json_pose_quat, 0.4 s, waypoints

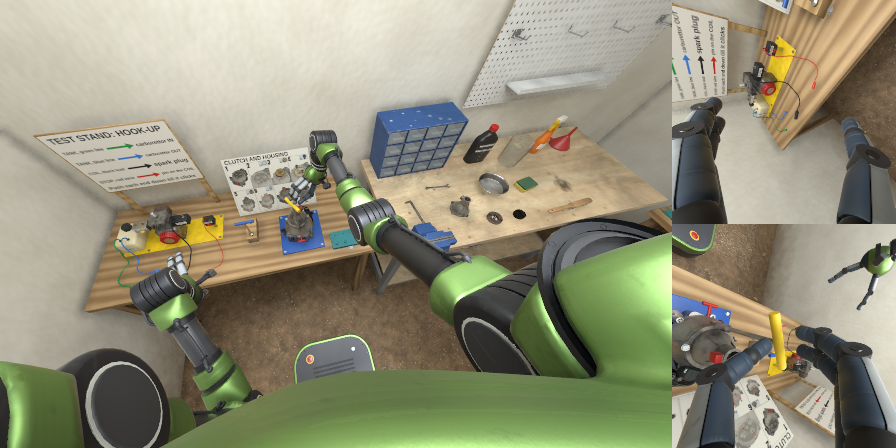R 644 20 1161, -42 70 -58, -30 50 81, 26, tips 0 -22 145, 12 21 146, -12 21 146. L 425 386 1148, 69 33 -65, -58 -28 -76, 126, tips 0 75 145, 12 -74 147, -12 -74 147. Base. Head -12 58. Camera 101 -13 1834, 52 -11 -85, -21 -98 0
{"right": {"position": [0.644, 0.020, 1.161], "rotation": [0.121, 0.238, -0.857, -0.441], "gripper": 0.026, "thumb": [0.000, -0.022, 0.145], "index": [0.012, 0.021, 0.146], "middle": [-0.012, 0.021, 0.146]}, "left": {"position": [0.425, 0.386, 1.148], "rotation": [0.356, -0.768, 0.483, -0.225], "gripper": 0.126, "thumb": [0.000, 0.075, 0.145], "index": [0.012, -0.074, 0.147], "middle": [-0.012, -0.074, 0.147]}, "base": [0.000, 0.000, 0.000], "head": [-0.208, 1.014]}

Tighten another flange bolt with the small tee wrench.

{"right": {"position": [0.638, 0.031, 1.142], "rotation": [0.121, 0.241, -0.857, -0.439], "gripper": 0.025}, "left": {"position": [0.426, 0.385, 1.148], "rotation": [0.356, -0.766, 0.485, -0.226]}}
